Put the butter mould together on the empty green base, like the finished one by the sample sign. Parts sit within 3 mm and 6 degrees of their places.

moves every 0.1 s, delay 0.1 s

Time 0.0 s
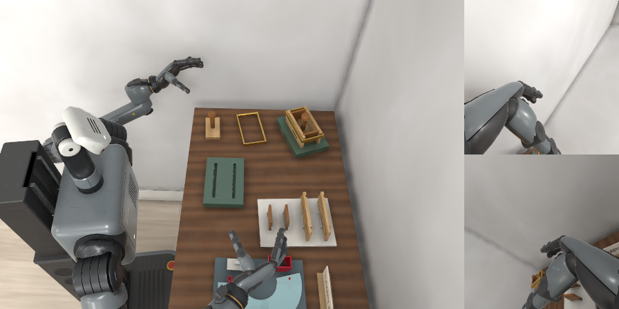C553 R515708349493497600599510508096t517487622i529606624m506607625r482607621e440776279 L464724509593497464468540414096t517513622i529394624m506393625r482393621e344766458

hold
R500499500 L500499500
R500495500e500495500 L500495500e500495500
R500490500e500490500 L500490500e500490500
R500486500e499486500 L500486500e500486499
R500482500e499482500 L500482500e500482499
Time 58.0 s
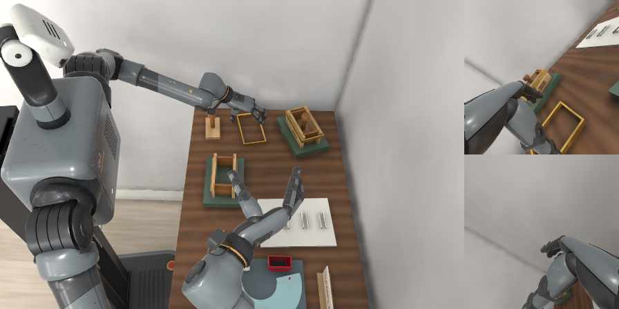C553 R515644349493497600599510508096t517487622i529606623m506607625r482607621e440712279 L516768499514599507401514500096t517513622i529395624m506393625r487460566e399707498

L509525512495487509500
L506524506498492505500
L502517502
L500508500500499500500
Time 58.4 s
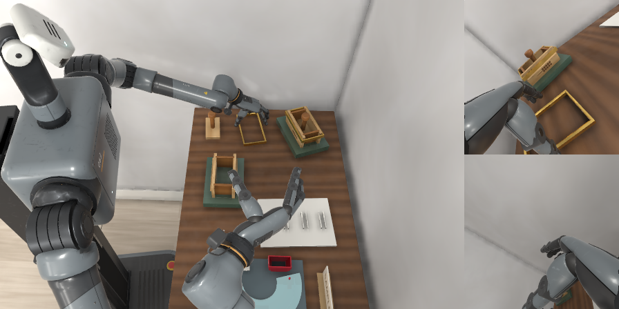C553 R515644349493497600599510508096t517487622i529606623m506607625r482607621e440712279 L519779504502600501402502482096t517513622i529395624m506393625r487460566e407712495

hold
hold
hold
hold
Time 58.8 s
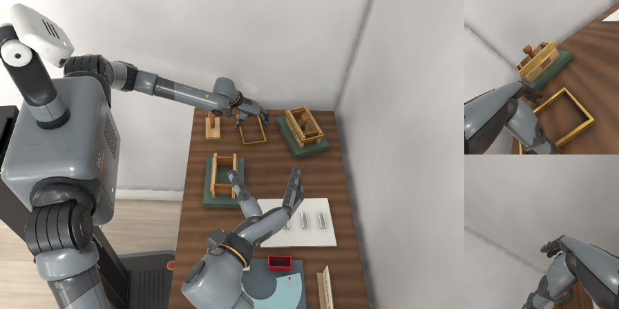C553 R515644349493497600599510508096t517487622i529606623m506607625r482607621e440712279 L519780504502600501402502481096t517513622i529395624m506393625r487460566e407713494

hold
L500503501
L499506502
L499509501
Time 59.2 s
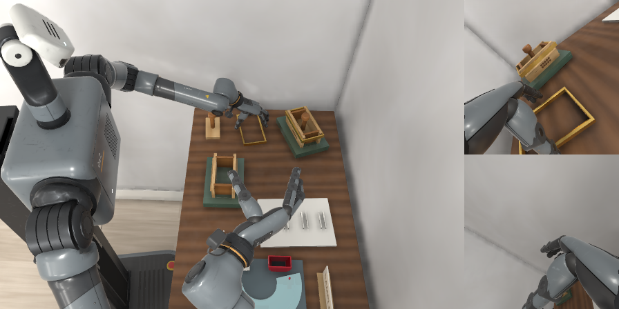C553 R515644349493497600599510508096t517487622i529606623m506607625r482607621e440712279 L519782505502600501402502481096t517513622i529395624m506393625r487460566e407713494

L500510500
L500508500
L500505500
L500502500
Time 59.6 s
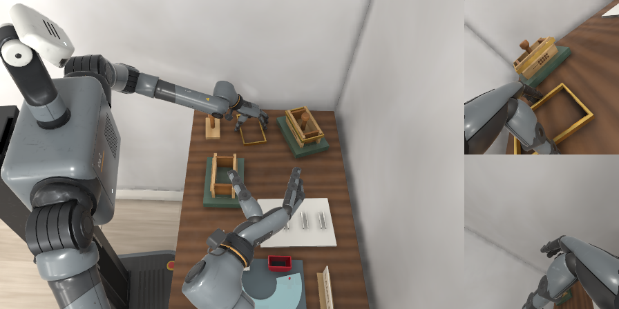C553 R515644349493497600599510508096t517487622i529606623m506607625r482607621e440712279 L519785505502600501402502481096t517513622i529395624m506393625r487460566e408714493

L500501500
hold
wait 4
Lt500489502i499505501m500505500
hold
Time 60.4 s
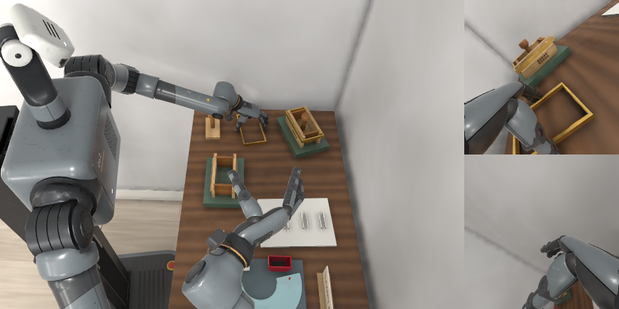C553 R515644349493497600599510508096t517487622i529606623m506607625r482607621e440712279 L519785505502600501402502481096t517513622i529395624m506393625r487460566e408714493

Lt499490501m500505500
Lt500498500i500497499m500505500
Lm500505500
Lm500505500
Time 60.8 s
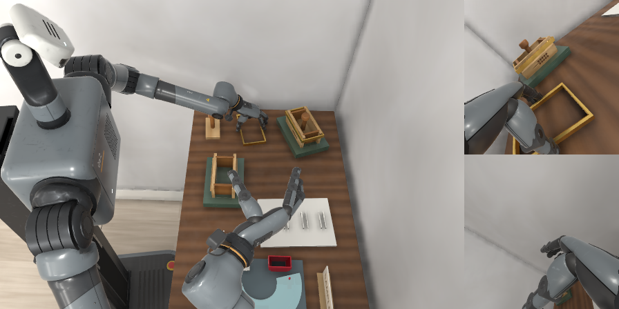C553 R515644349493497600599510508096t517487622i529606623m506607625r482607621e440712279 L519785505502600501402502481090t517506623i529398625m506400624r487460566e408714493

Lt500491501i500501500m500502500
Lt500477502i499508502m500509501r500500498
Lt501463500i499515503m500516500r500500497
Lt502459499i499517503m500518500
L500499500t502459498i499517503m500519499r500500497
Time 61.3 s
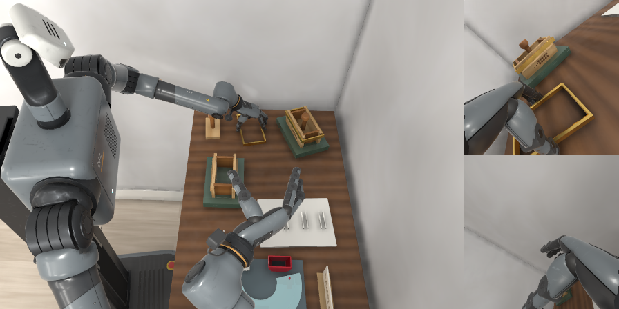C553 R515644349493497600599510508096t517487622i529606623m506607625r482607621e440712279 L519785505502600501402503481087t516504623i528400625m506401625r487460564e408714493

L499497500i499517503r500500497
L499493501501500501500t503459498
L500486500i499516503r500500497
L501484499
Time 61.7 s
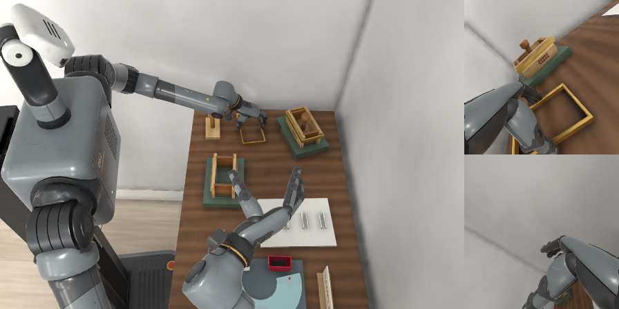C553 R515644349493497600599510508096t517487622i529606623m506607625r482607621e440712279 L519784505502600502402502481087t515504623i528401625m506402625r487460561e407713494

L500486500
L500490500t505459498r500499498
L500495500
L500498500
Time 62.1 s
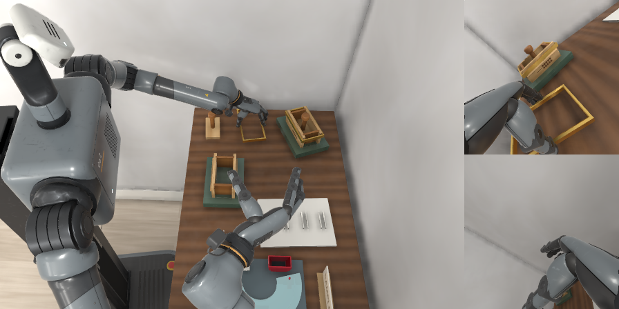C553 R515644349493497600599510508096t517487622i529606623m506607625r482607621e440712279 L519779505502600502402502481087t516504623i528401625m506402625r487459559e406712495

Lr500499498
hold
hold
L499488498500500499500
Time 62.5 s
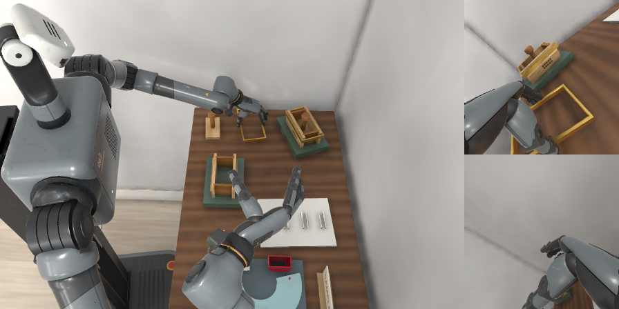C553 R515644349493497600599510508096t517487622i529606623m506607625r482607621e440712279 L519779505501600502402502481087t516504623i528401625m506402625r486458556e406712495

L497476495501501497500
L492467485504502492500
L487462473506502486500
L482465460507503482500
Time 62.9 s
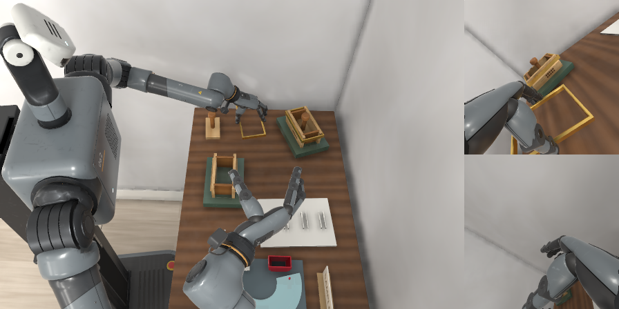C553 R516645349493497600599510508096t517487622i529606623m506607625r482607621e440712279 L516766498514599507402515484087t517504623i528401625m506402625r486458556e396712494

L480470454506503484500
L482477455498504498500
L485484456490505513500
L485490453489506516500
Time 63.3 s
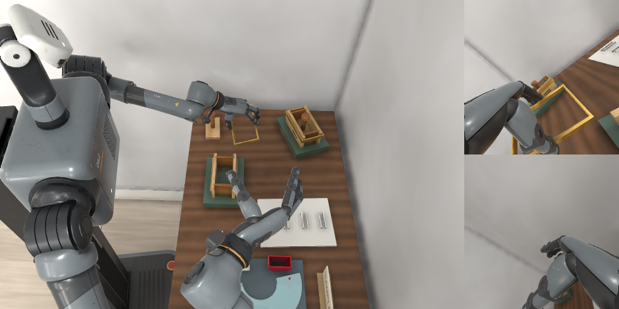C553 R515644348493497600599510508096t517487622i529606623m506607625r482607621e440712279 L508756479519598504402519489087t517504623i528401625m506402625r486458556e387713491

L481493448491506512500e505493508
L478496445493506505500e497502497
L477499443495505500500e491510487
L477504446497505499500
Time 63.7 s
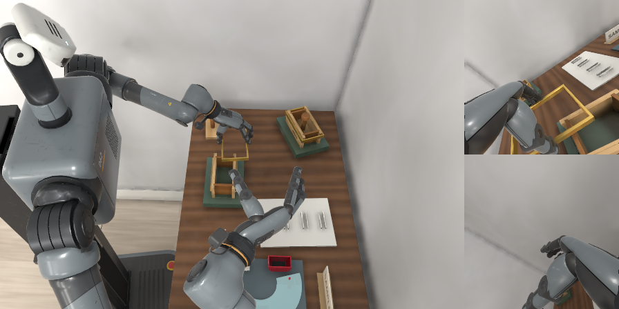C553 R515644349493497600599510508096t517487622i529606623m506607625r482607621e440712279 L499754455510599493401509496087t517504623i528401625m506402625r486458556e386713490

L481507452497504499500
L487512467498503499500
L493514480499502499500
L496510491499501500500
